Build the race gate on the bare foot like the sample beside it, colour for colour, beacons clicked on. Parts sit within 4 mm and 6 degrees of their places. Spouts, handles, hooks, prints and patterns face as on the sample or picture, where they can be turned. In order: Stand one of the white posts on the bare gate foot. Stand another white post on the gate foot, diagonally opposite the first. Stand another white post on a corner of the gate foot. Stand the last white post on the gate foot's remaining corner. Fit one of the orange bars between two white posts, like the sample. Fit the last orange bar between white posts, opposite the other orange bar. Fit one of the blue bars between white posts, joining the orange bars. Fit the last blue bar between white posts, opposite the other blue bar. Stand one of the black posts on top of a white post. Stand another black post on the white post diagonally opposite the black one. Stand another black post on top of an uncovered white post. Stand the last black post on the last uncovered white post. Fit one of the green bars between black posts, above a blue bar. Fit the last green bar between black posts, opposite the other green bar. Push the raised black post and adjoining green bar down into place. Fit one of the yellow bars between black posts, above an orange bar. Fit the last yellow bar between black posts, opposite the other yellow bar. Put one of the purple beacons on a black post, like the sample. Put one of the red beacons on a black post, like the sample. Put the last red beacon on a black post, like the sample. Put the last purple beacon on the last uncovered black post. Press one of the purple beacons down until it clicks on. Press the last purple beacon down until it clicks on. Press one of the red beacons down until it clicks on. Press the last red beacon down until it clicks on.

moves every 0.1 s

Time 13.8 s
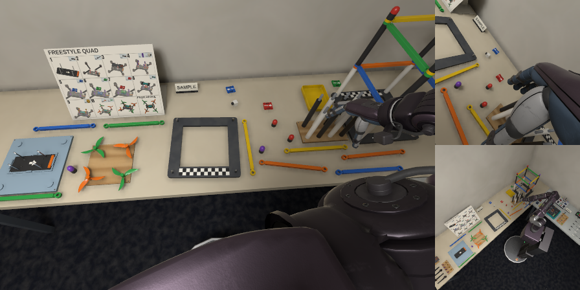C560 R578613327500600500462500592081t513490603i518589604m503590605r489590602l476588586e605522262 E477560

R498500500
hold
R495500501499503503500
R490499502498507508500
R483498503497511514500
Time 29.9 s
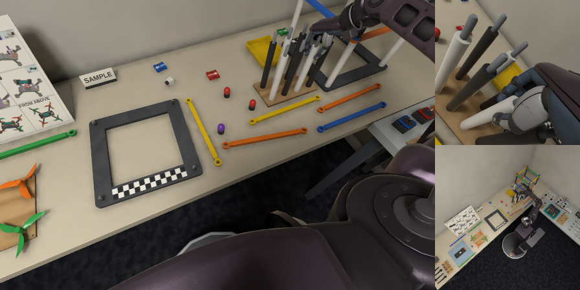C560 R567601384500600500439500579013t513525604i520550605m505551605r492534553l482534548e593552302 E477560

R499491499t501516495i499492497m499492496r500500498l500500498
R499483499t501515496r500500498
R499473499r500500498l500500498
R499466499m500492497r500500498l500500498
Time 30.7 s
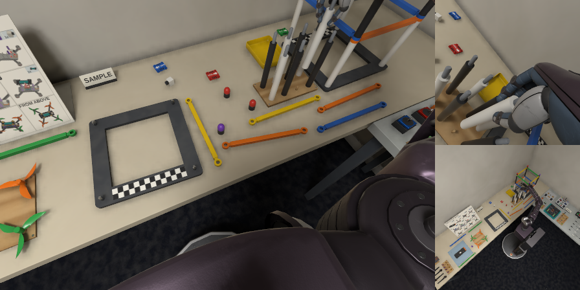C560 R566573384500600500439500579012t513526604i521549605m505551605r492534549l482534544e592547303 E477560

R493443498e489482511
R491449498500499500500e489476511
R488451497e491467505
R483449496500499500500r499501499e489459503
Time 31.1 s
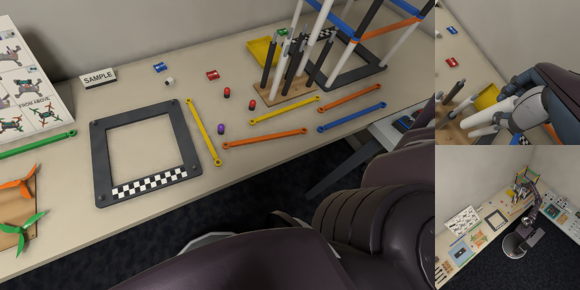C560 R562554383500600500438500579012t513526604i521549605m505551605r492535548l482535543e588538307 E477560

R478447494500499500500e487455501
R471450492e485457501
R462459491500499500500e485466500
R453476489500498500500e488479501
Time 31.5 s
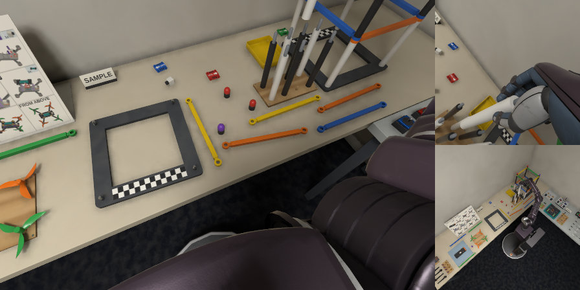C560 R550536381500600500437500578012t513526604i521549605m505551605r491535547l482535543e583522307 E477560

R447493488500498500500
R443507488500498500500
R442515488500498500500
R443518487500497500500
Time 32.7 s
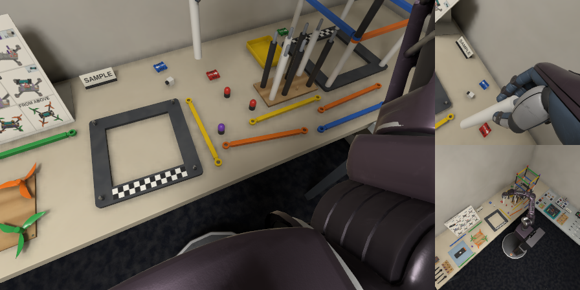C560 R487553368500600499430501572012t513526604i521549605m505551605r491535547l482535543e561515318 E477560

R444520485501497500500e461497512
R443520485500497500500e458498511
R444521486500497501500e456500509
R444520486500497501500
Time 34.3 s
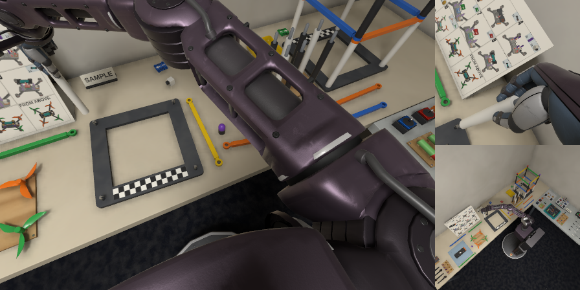C560 R403585349500600500420500561012t513526604i521549605m505551606r491535547l482535543e487537315 E477560

R496501499500500500500e494506496
Re498502499
hold
Ri497492498m500491496r500501499l501499501
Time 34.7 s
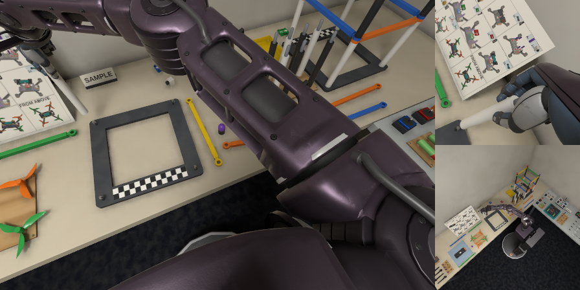C560 R403585349500600500420501560012t513526604i521549605m505551606r491535547l482535543e486539314 E477560

hold
hold
Rm500493497l501499501
Ri499493497
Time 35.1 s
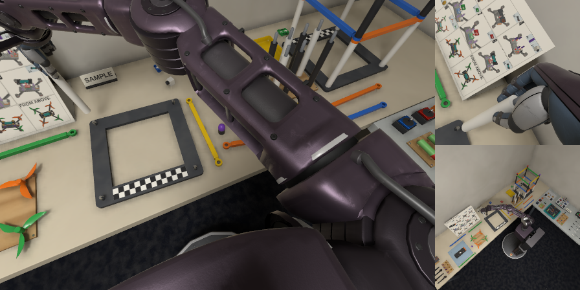C560 R403585349500600500420500561012t513525604i519550606m505551605r491536547l482533544e486539314 E477560

Ri499492497l501499501
hold
hold
hold
hold
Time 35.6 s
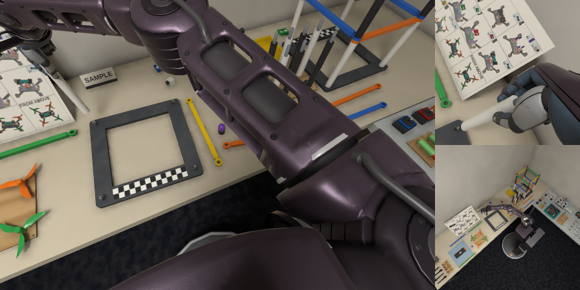C560 R403585349500600500420500561012t513525604i520550605m505551605r491536547l483533544e486539315 E477560

hold
hold
R501499498
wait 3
R501506498
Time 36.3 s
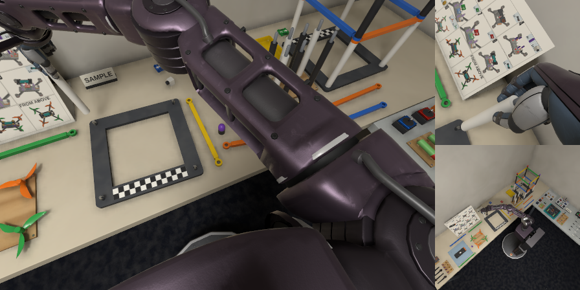C560 R403585349500600500420500561012t513525604i520550605m505551605r491536547l483533544e486539315 E477560

R501513498500500501500e503510504
R501518498e503518505
R500518498e503519503
R500517497e501517502
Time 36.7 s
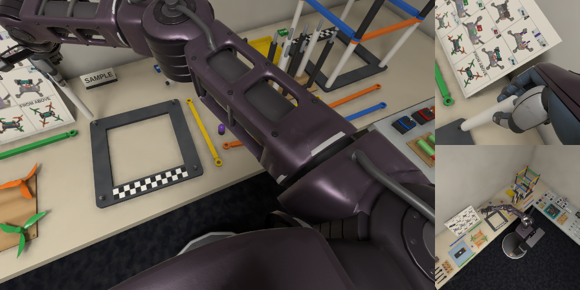C560 R403592348499600500420500561012t513525604i520550605m505551605r491536547l483533544e487544316 E477560

R500514497501500501500
R500508498
hold
hold
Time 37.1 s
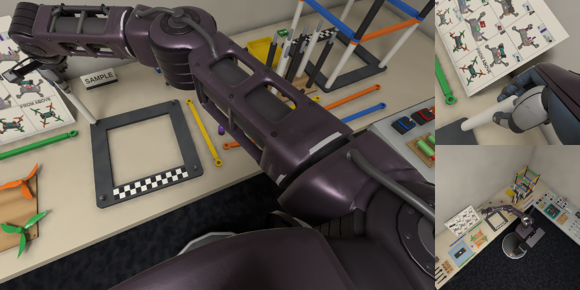C560 R403596348499600500420499561012t513525604i520550605m505551605r491536547l483533544e488548317 E477560

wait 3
R500500499
R500501499
hold
R500501499
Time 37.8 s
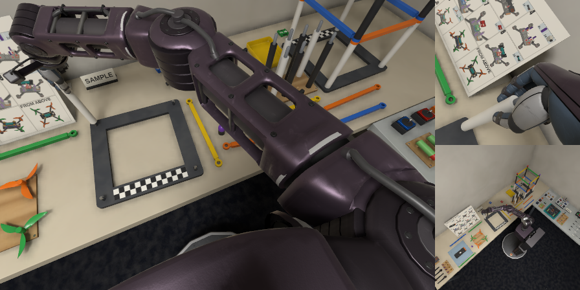C560 R403597348499600500420499561012t513525604i520550605m505551605r491536547l483533544e488548317 E477560

R500501499
R500501499
R500501499
R500501499
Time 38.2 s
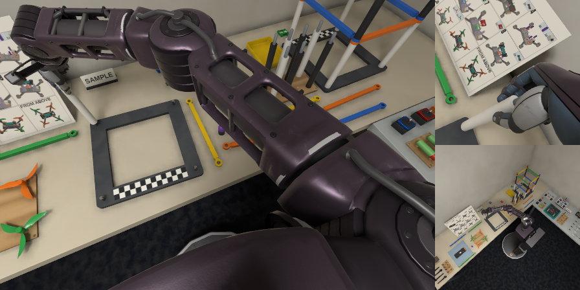C560 R403597348499600500420499561012t513525604i520550605m505551605r491536547l483533544e488549317 E477560

R500502499
R500504499e499509500
R500505499e499510500
R501506499
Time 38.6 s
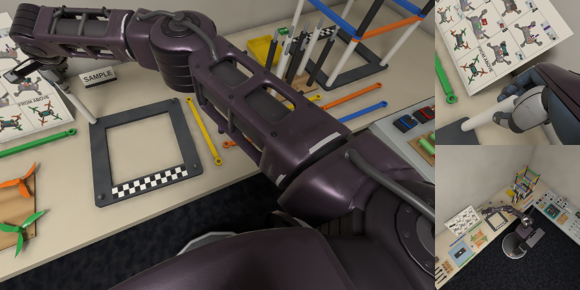C560 R403597348498600500420498560012t513526604i520550605m505551605r491536547l483533544e487549317 E477560

R501506500
R500508499
R500509499
R500509499
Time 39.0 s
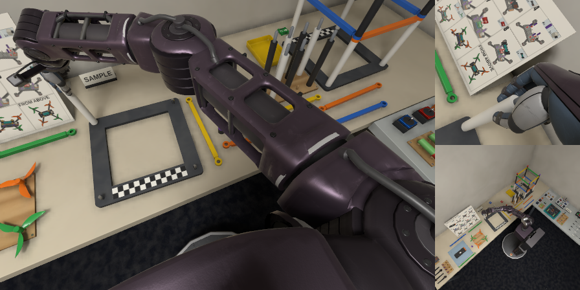C560 R403599348498600500420498561012t513526604i520550605m505551605r491536547l483533544e487550317 E477560

R500509500
R500509500
R500508500
hold
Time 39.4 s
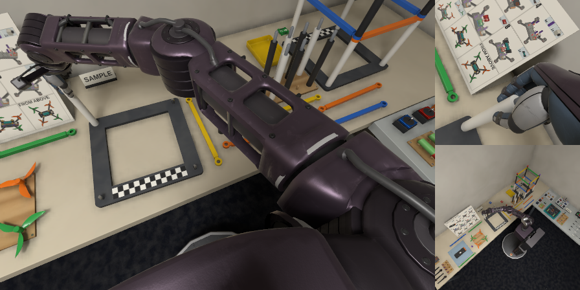C560 R403600349498600501420498560012t513526604i520550605m505551605r491536547l483533544e487552317 E477560

hold
R500504499t500508498i499496499m500496499l500500501
R500503499t500500501i500499500m500499500l500500501
R500502499t500498500i500502500m500502500l501500500
Rt500496500i500504500m500504500l500500499
R500500499t500491499i500513499m500511499r500500501l500500501
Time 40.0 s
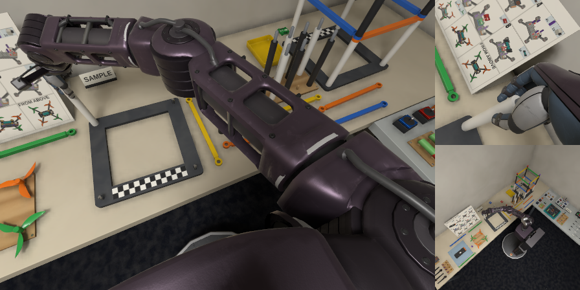C560 R403601348499600500420499561017t513523605i520552606m505553605r491536547l483533544e487552316 E477560

R501497499t500490499m500511499r500497503l500500503
R500491499t500495500i500508500m500507500r500499504
R500484499r500499503l501499502
R500477499r500500505l500500501
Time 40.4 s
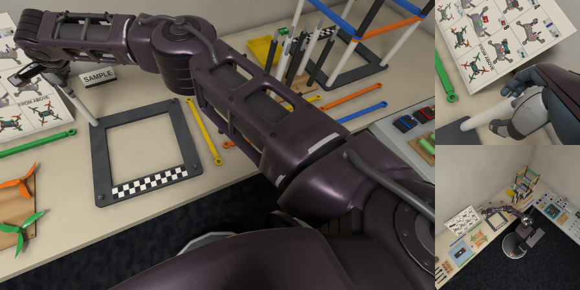C560 R403598348499600500420499561035t513515604i520563605m505563605r491535550l482532547e488550316 E477560

R501471499l500500501
R501465499r500499504l500500501
R503461499r500500502l501500501
R506464499l501500501
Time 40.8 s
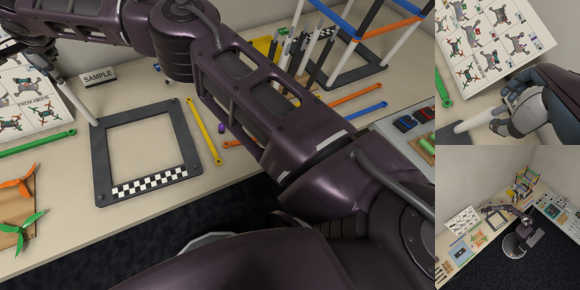C560 R404585348499600500420499561034t513516605i520562605m505563605r492534555l482532549e488543317 E477560

R510471500
R517482500
R523490501l500501501e525490515
R529494500
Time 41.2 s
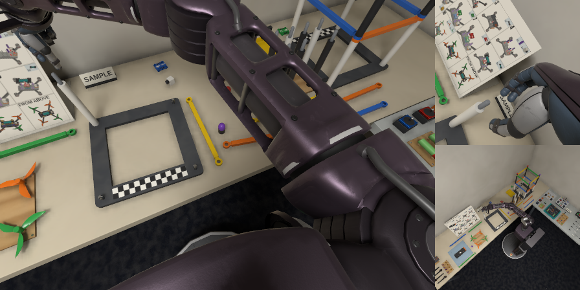C560 R409577349498600500420498561034t513516605i520562605m505563605r492534555l482532549e495539321 E477560

R532495500
R528500500499500499500
R520506500
R510515499
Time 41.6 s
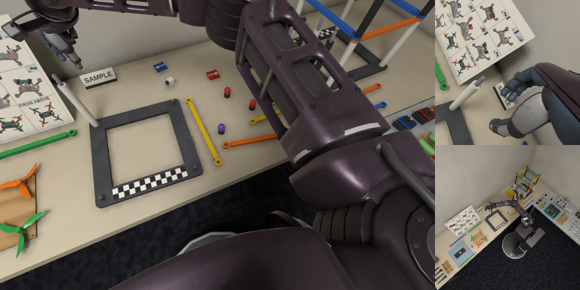C560 R420577349499600500421499561034t513516605i520562605m505563605r492534555l482533550e506538326 E477560

R504519499
R501514499
hold
hold
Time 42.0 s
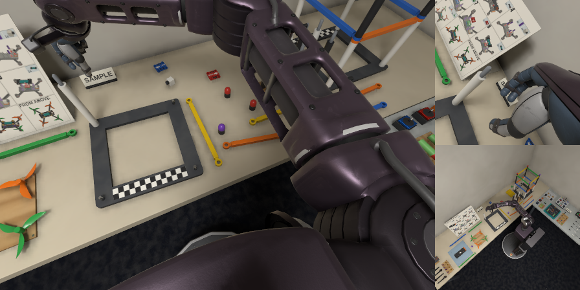C560 R421583349499600500421500561034t513516605i520562605m505563605r492534555l482533550e508541327 E477560

hold
B497497500
B489487501
B479475503
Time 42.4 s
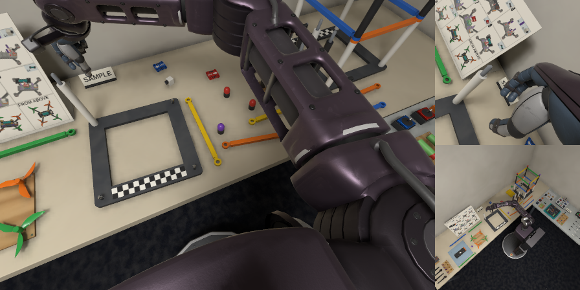C561 R422583349500600499421500561034t513516605i520562605m505563605r492534555l482533550e509541326 E477560

B473468504
B474469503
B481477502
hold
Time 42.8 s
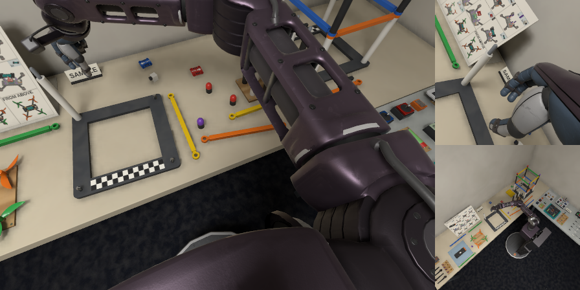C560 R421582349499600500421499561034t513516605i520562605m505563605r492534555l482533550e506541328 E477560

hold
hold
hold
hold
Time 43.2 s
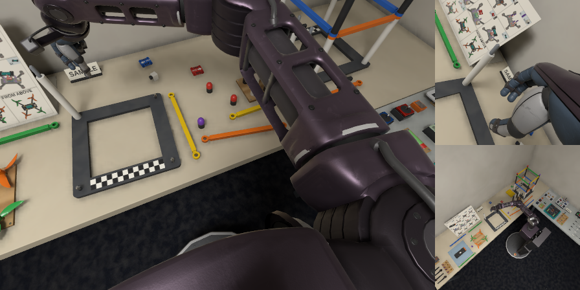C561 R422583349500600499421500561034t513516605i520562605m505563605r492534555l482533550e508541327 E477560

hold
hold
hold
R509500502
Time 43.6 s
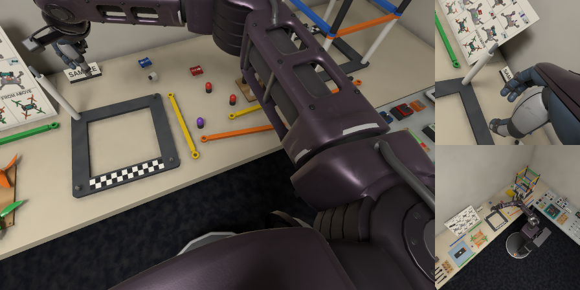C560 R421583349499600500421500561034t513516605i520562605m505563605r492534555l482533550e508541327 E477560

R522499505
R537498509
R546498512
R552499515
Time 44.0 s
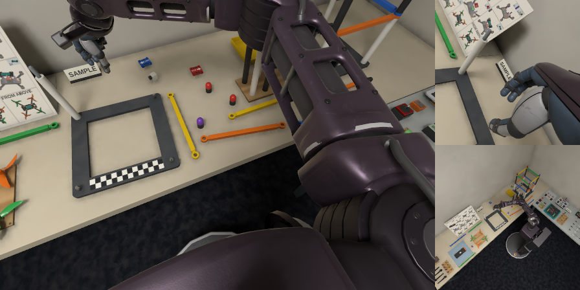C560 R431582352499600500421499561034t513516605i520562605m505563605r492534555l482533550e520542330 E477560

R555499515e551498505
R555499515
R555498515500500499500
R554498515
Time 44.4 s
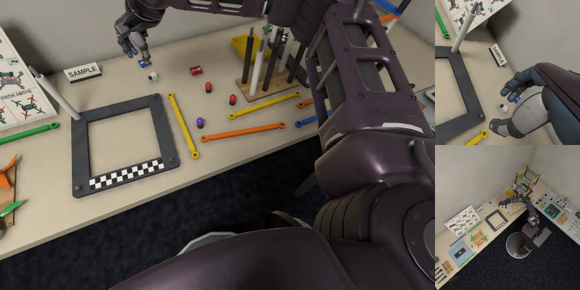C560 R455582359499600500421499561034t513516605i520562605m505563605r492534555l482533550e540542331 E477560

R555499515
R555499515
R555499515e544501487
R555498515e541499485
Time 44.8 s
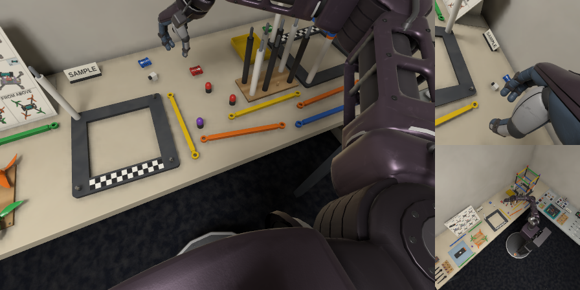C560 R477582365499600500421500561034t513516605i520562605m505563605r492534555l482533550e558544327 E477560

R555498515
R554498515500501499500
R554498515
R555499515
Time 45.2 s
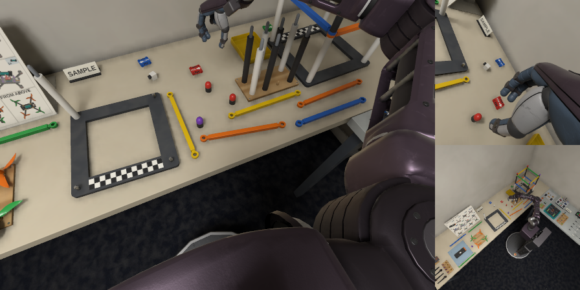C560 R499580371500600500421500561034t513516605i520562605m505563605r492534555l482533550e573544320 E477560

R555499515
R553499515
R549498514e518499486
R539499511
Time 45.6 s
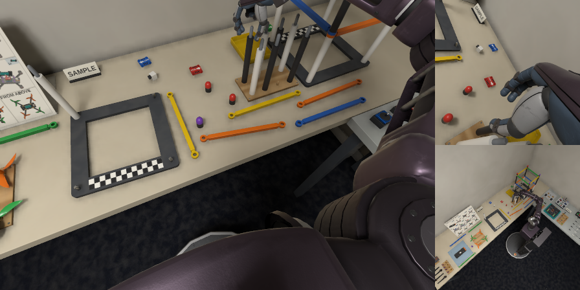C560 R518580377500600500421500561034t513516605i520562605m505563605r492534555l482533550e582545314 E477560

R527499508
R514500504
R505499501
hold
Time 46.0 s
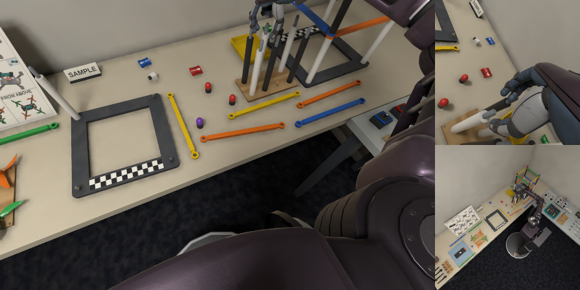C560 R528581380500600500421500561034t513516605i520562605m505563605r492534555l482533550e584546312 E477560

hold
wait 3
R498499499
hold
R498499499
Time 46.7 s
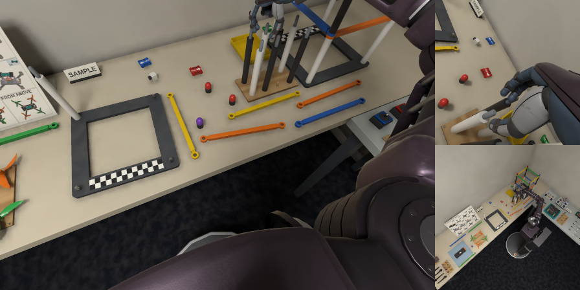C560 R528581380500600500421500561034t513516605i520562605m505563605r492534555l482533550e584546312 E477560

hold
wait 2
R500507499
R500515500
R500523500501500500500
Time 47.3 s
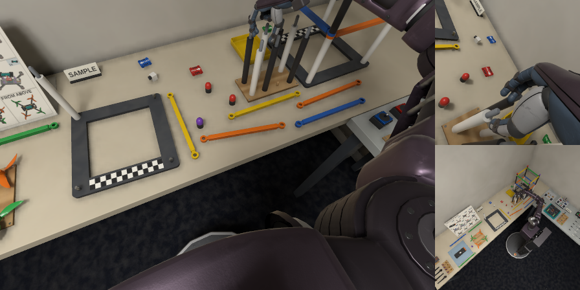C560 R528584380500600500421500561034t513516605i520562605m505563605r492534555l482533550e584546312 E477560

R500526499
R500525499
R500523499
R499520499
